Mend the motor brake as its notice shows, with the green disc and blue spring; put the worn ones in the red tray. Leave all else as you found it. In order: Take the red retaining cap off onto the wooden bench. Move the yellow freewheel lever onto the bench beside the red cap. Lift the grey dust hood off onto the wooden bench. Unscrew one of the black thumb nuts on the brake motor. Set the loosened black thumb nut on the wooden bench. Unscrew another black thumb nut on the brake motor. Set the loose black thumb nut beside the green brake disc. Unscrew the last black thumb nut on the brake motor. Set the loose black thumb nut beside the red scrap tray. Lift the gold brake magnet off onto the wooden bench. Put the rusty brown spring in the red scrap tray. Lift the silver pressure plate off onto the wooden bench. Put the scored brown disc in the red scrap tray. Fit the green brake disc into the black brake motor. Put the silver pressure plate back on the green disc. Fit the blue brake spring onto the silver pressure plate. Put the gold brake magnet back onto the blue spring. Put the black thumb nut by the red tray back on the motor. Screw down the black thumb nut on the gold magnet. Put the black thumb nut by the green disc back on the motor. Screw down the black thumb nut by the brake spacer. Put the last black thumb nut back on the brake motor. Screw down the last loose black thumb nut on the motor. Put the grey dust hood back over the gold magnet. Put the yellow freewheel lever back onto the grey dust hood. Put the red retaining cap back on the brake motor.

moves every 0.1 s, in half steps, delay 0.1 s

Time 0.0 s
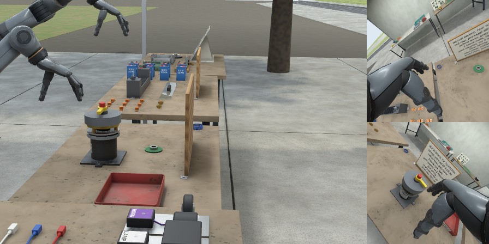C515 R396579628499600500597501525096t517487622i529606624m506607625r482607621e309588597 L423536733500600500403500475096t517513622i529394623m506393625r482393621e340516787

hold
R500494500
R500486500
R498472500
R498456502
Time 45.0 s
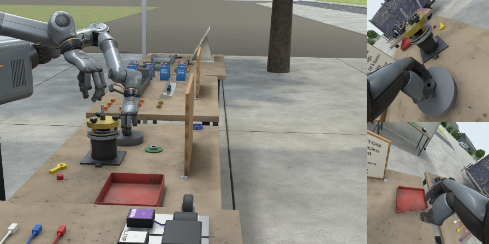C515 R430569590500600500577500436033t517522623i526571625m506572625r487541567e319511598 L441630704500600500496500600027t517476623i525432624m506433624r486457556e400543796

Lt502482496i499509498m500508497
L500498500t501494499i500503499m500503499
Lt500501500i500499500m500499500
L500498500t500501500i500499500
L498496500t500501500i500498500m500498500
L498494500t500502500i500498500m500498500
L500494500t500505500i501494500m500494500r500501502
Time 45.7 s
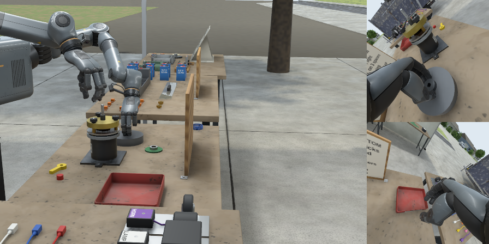C515 R430569590500600500577500436033t517522623i526571625m506572625r487541567e319511598 L441630704500600500496500600031t517479624i526430625m506431625r486457556e400543796

L500494500t500509500i501491500m500490500r500501505
Lt500507500i501492500r500503507
Lr500502507
Lt500501500r500501505
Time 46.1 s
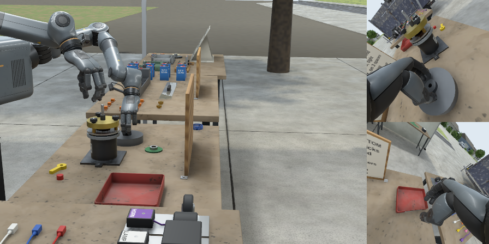C515 R430569590500600500577500436033t517522623i526571625m506572625r487541567e319511598 L441629704500600500496500600047t517486624i526422625m506422625r487459561e400543796

Lr500500503
L500498500
L500488500r500500501
L500474498t500497500i500503500m500503500
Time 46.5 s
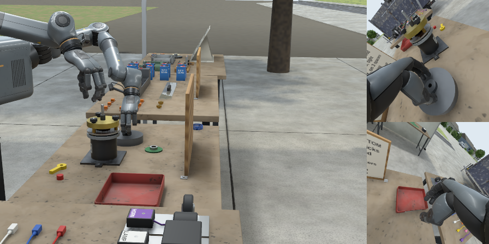C515 R430569590500600500577500436033t517522623i526571625m506572625r487541567e319511598 L441629704500600500496500600050t516487624i527420625m506420625r487460566e400543796

L499456488500502500500t500495500i500505500m500505500
L497440472500506500500t500495500m500505500
L495436448500512500500t500495500i500505500m500505500e516482474
L495438430500514500500t500496500i500504500m500504500e528480455
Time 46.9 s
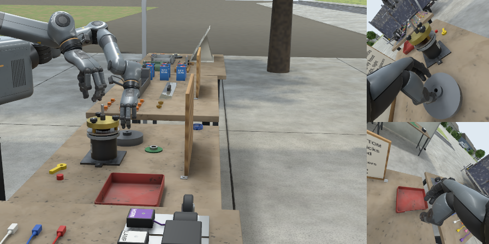C515 R430569590500600500577500436033t517522623i526571625m506572625r487541567e319511598 L441619701500600500498500600042t517483624i526424625m506424625r487460567e399540796

L495440422500516500500t500498500i500501500m500501500e531488451
L495440422500516500500t501491498i500504499m500505498r500500499e531492447
L495440424500516500500t500498500i500501500m500501500r500500501
L495438424500516500500t501491498i500505499m500505499r500500498
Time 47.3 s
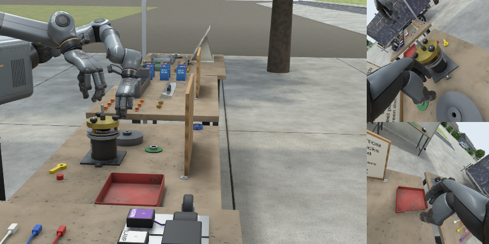C515 R430569590500600500577500436033t517522623i526571625m506572625r487541567e319511598 L440606685500600500510500599034t517479624i526428624m506428624r487460566e405537786

L495440424500514500500t500502501i500499501m500499501r500500501
L495440422500514498500
L493440422500516498500r500500501e517484428
L493442426498516500500i500499500
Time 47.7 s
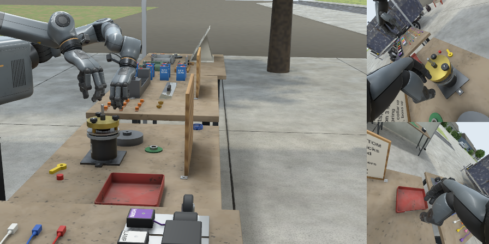C515 R430569590500600500577500436033t517522623i526571625m506572625r487541567e319511598 L438593668500600501522499598029t517476623i526429625m506430624r487460567e411536772

L496462440498512500500m500499500
L498486458500508500500
L500504478
L499514492500502500500
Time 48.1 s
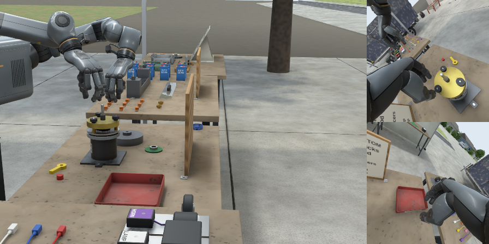C515 R430569590500600500577500436033t517522623i526571625m506572625r487541567e319511598 L437584654500600501531499595032t517477624i526428625m506429625r487460567e413534758

L500512500
hold
hold
hold
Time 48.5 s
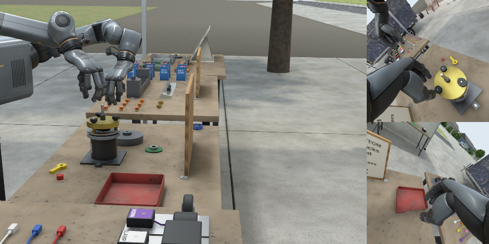C515 R430569590500600500577500436033t517522623i526571625m506572625r487541567e319511598 L437586653500600501532499595032t517477624i526428625m506428625r487460567e414535757

L500510500498500500500
L502522500
L502538500
L500548498e504514498
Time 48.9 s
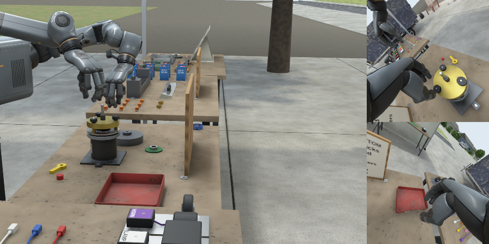C515 R430569590500600500577500436033t517522623i526571625m506572625r487541567e319511598 L437589653500600500532500595032t517477624i526428625m506428625r487460567e414537757

L500548500e502510500
L500540500
L498528500
L498516500
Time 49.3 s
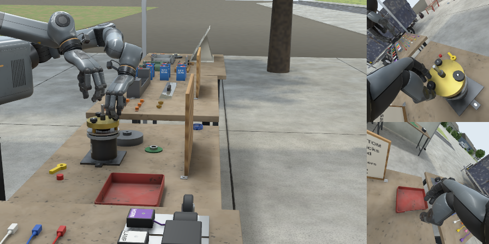C515 R430569590500600500577500436033t517522623i526571625m506572625r487541567e319511598 L437599653500600500532500595032t517477624i526428625m506428625r487460567e415540757

L500508500
hold
hold
Lt500496500i500503500m500503500
Lt500494500i499506500m500505500
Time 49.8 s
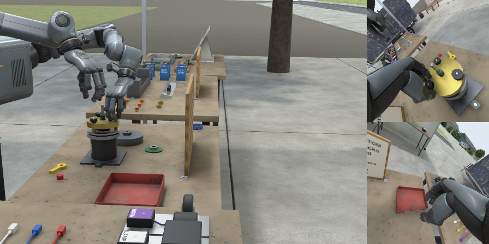C515 R430569590500600500577500436033t517522623i526571625m506572625r487541567e319511598 L437601653500600500532500595032t517477624i526428625m506428625r487460567e415541757

Lm500505500
Lt500495500i499506500m500505500
Lt500495500i499506500m500505500
Lt500500499i499506500m500505500
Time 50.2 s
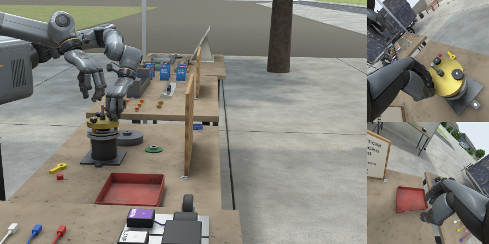C515 R430569590500600500577500436033t517522623i526571625m506572625r487541567e319511598 L437601653500600500532500595021t517472624i525434625m506434625r487460567e415541757

Li500501499m500505500
Lt500497499i500503499m500501500
Lt501484497i499508498m500504498r500500499
Lt502474492i499513496m500509495r500500497
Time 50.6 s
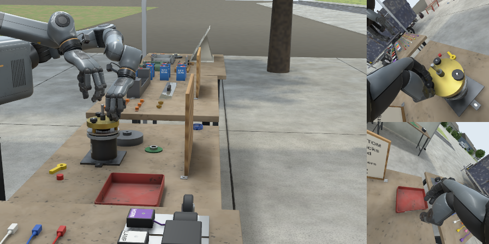C515 R430569590500600500577500436033t517522623i526571625m506572625r487541567e319511598 L437601653500600500532500595019t517472624i525436625m506438625r487460567e415541757

Li499513496
Li499514495r500500497
Lt503477492r500500497
Lm500509496r500500497
Lr500500497
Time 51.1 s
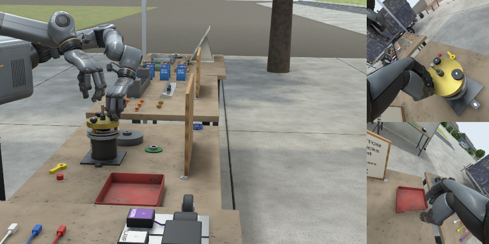C515 R430569590500600500577500436033t517522623i526571625m506572625r487541567e319511598 L437601653500600500532500595015t516470624i525437625m506438624r487460563e415541757

L500500500500494500500
L500500500500468500500r500500497
L500498500500440500500
L500498500498428500500e480438518
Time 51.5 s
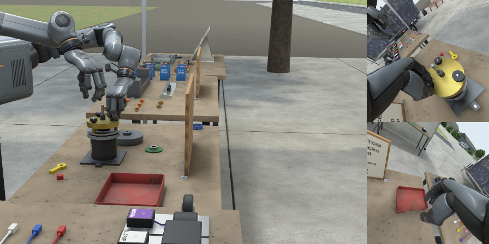C515 R430569590500600500577500436033t517522623i526571625m506572625r487541567e319511598 L437601653500600500522500598015t516470624i525437625m506438624r487460560e415539759

L500500498498430500500t504474490i499515495m500511495r500499499
L500498498498430500500t505471489i499516495m500512495
L500498498500430500500t505468487i499518494m500513494r500499499
L500498498498448500500r500499499
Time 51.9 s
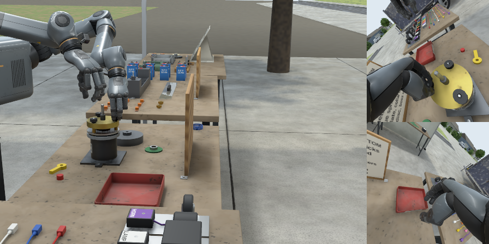C515 R429569590500600500577500436033t517522623i526571625m506572625r487541567e319511598 L437601653500600500469500595015t516470624i525437625m506438624r487459558e410527761

Lr500499499
Lr500499499
Lt505472489i499516494m500511495
Lt504478493i499512496m500509497
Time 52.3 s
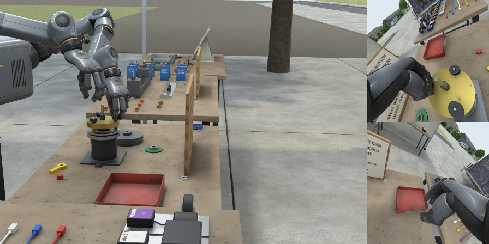C515 R430569590500600500577500436033t517522623i526571625m506572625r487541567e319511598 L437601653500600499448501585015t516470624i525438625m506438624r486458556e410526760

L502498498500498500500t502489497i499506498m500504498
Lt499500500i500500501m500500499
L500500500t500501500i500499500m500499500
L500500500i500498500m500498500
Lt500501499i500498499m500498500
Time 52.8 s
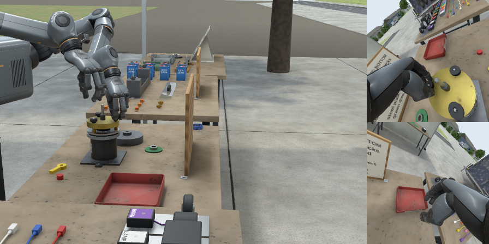C515 R430569590500600500577500436033t517522623i526571625m506572625r487541567e319511598 L437601653500600499447501585019t516472624i525437626m506437624r486458556e410526760

Lt500502500i500496500m500497500
Lt501507499i501492499m500492500r500501504
Lt501505500i501494500m500494501r500503506
Lt501503500r500502508
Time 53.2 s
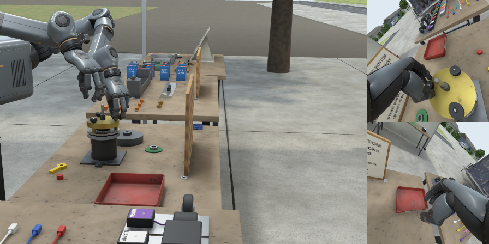C515 R430569590500600500577500436033t517522623i526571625m506572625r487541567e319511598 L438601653500600499447501585029t516477624i526431625m506432624r487458558e410526760

Li500499500m500499500
L498500500502518500500t500499500r500500504e496488496
L500500502502546500500
L502500500500564500500r500500502e507518507
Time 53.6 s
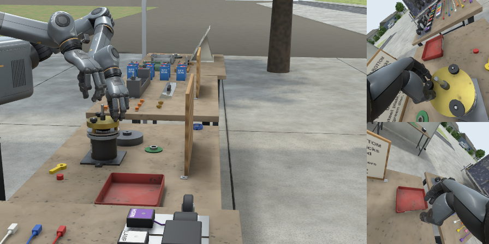C515 R430569590500600500577500436033t517522623i526571625m506572625r487541567e319511598 L437601653500600500457500590032t517478624i526429625m506429624r487460565e410525760

L502500500500570500500e521560512
L502500502502572500500e528586503
L500500498500558500500
L497498486498530500500
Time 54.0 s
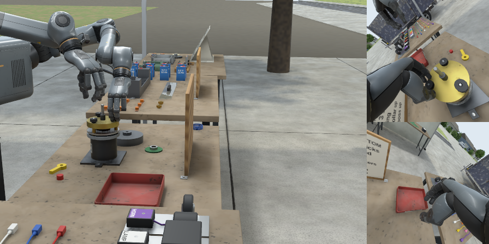C515 R430569590500600500577500436033t517522623i526571625m506572625r487541567e319511598 L438601653500600500507500600032t517478624i526429625m506429624r487460567e414536761

L488498479
L476498484
L472498505
L480500542t502493499
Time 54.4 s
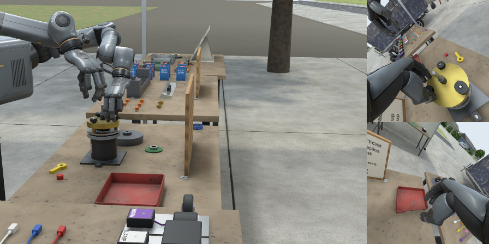C515 R430569590500600500577500436033t517522623i526571625m506572625r487541567e319511598 L434601650500600499514501599037t515483624i526429625m506429624r487460567e415539758

L499500552
L525500526t501499500
L546500502502500500500
L558502498m500508498
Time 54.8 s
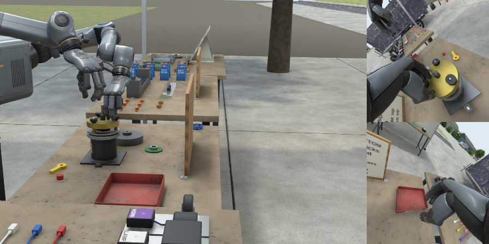C515 R429569590500600500577500436033t517522623i526571625m506572625r487541567e319511598 L436600656500600499515501599035t517477623i526429625m506422626r487460567e414539765

L543502488m500508498
R502500504 L512502461i499507499m500502500e506500455
L481500454i499507499e502490460
L470498479i500502500m500499501
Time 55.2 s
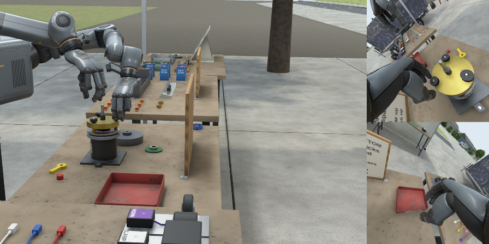C515 R430569591500600500577500436033t517522623i526571625m506572625r487541567e319511598 L441601651500600500515500599031t517477624i526429625m506430624r487460567e415541758

L466498499m500499500
L462498500i500499500
L467500509t503495500i500499500
R496500496 L478500540t503493499
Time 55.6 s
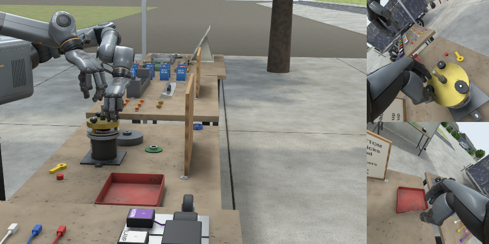C515 R430569591500600500577500437033t517522623i526571625m506572625r487541567e319511598 L435600650500600500514500599036t515482624i526430625m506429625r487460567e415539758

L499500550
L527500526t500499500
R504498504 L547500504t499501500
L556502501m500507498e506508479
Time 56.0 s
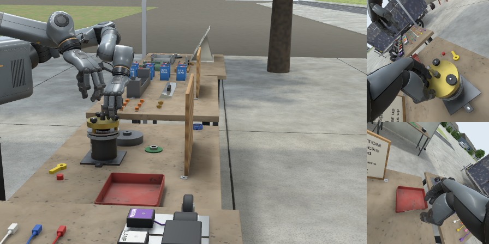C515 R429569590500600500577500436033t517522623i526571625m506572625r487541567e319511598 L436600656500600499515501599034t517476623i526429625m506422626r487460567e414539764

R502502500 L543502488m500508498e505504473
R502500504 L512502461i499507499m500503499e506502457
L481500454i499506499m500500501
L470498479i500502500
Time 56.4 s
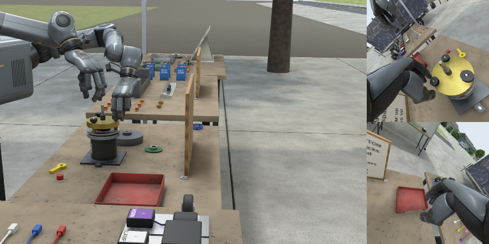C515 R430569591500600500577500436033t517522623i526571625m506572625r487541567e319511598 L441601651500600500515500599031t517477623i526429625m506430624r487460567e415540758

R496500496 L468498499i500499500
L464498499t503498500i500499500
L467498509t504495500
L476500541t505493500
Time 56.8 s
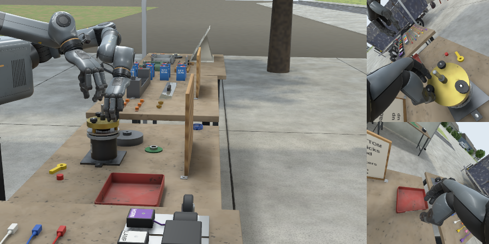C515 R430569591500600500577500437033t517522623i526571625m506572625r487541567e319511598 L435600650500600500514500599036t515482624i526429624m506429625r487460567e415539758

R498500496 L499500550t502496500e490492547
L527500526t500499500e497500512
R502498504 L547500504t499501500m500503499e505510485
L558502498m500508498e506514481
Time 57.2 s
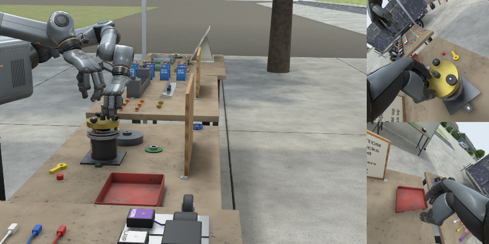C515 R429569590500600500577500436033t517522623i526571625m506572625r487541567e319511598 L436600656501600499515501599034t518476624i526429624m506422626r487460567e414538764

L543502488m500508497
R502500504 L512500461i499507499m500503499
L481500454i499506499m500499500
L470498479i500501500
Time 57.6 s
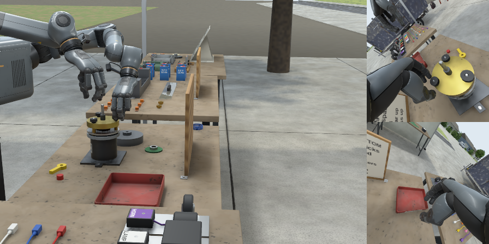C515 R430569591500600500577500436033t517522623i526571625m506572625r487541567e319511598 L441600651500600500515500599031t517477624i526429624m506431624r487460567e415540758

L466498499
L462498500
L467498509t504495499e495484515
R496500496 L478500540t504493499e490484543
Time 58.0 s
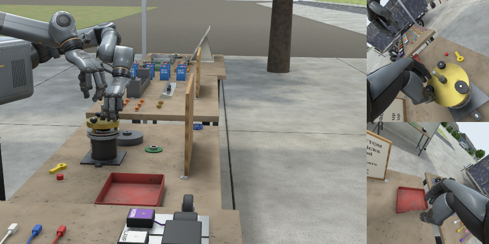C515 R430569591500600500577500437033t517522623i526571625m506572625r487541567e319511598 L435600650501600500514500599036t515482624i526429624m506429624r487460567e415539758

L499500550
L527500526t500499500
R504498504 L547500504t499501500
L558502500m500507499
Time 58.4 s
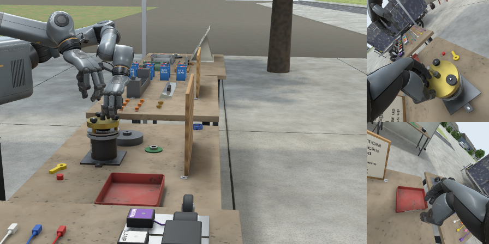C515 R429569590500600500577500436033t517522623i526571625m506572625r487541567e319511598 L436600656501600499515501599034t518476623i526429624m506422626r487460567e413538764

L543502488m500508499
R502500504 L512502461m500503499
L481500454i499506500m500500499e504494457
L470498479i500501500m500499500
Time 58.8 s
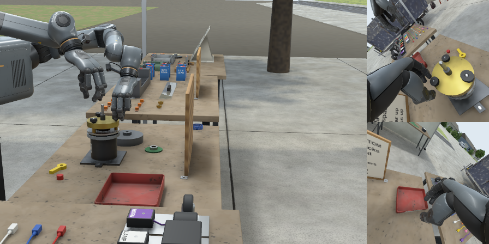C515 R430569591500600500577500436033t517522623i526571625m506572625r487541567e319511598 L441600651500600500515500599031t517477623i526429625m506430624r487460567e415541758

R496500496 L466498499
L464498499t502497501m500499501
L467498509t504495500
L478500540t504493500
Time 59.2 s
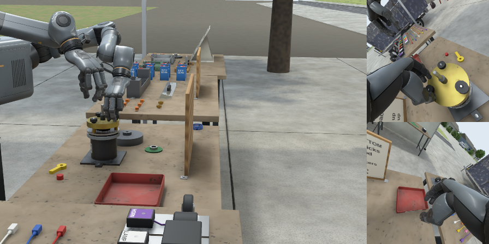C515 R430569591500600500577500437033t517522623i526571625m506572625r487541567e319511598 L435600650500600500514500599036t515482624i526429625m506429625r487460567e414538758

R498500496 L499500550
L527500526t500499500e497502514
R502500504 L547500504t499501500m500503499e505506485
L556502499m500508498e506512481
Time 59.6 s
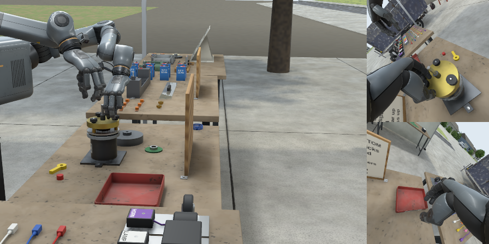C515 R429569590500600500577500436033t517522623i526571625m506572625r487541567e319511598 L436600656501600499515501599034t518477624i526429625m506422626r487460567e413538764

L538502496m500508498e504508483
R502500504 L497502488i499507499m500503499e501496488
L472500483i499507499m500499500
L477498488i499506499
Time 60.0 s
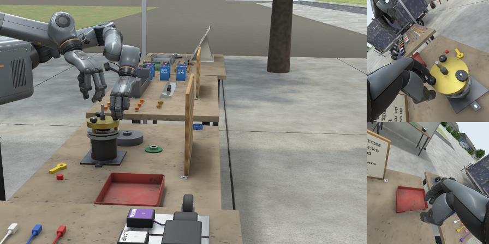C515 R430569590500600500577500436033t517522623i526571625m506572625r487541567e319511598 L440600654500600500515500599033t517478624i526426625m506431624r487460567e414539761

L491498493i500502500
R500500498 L500500498i500499500
hold
L500502496
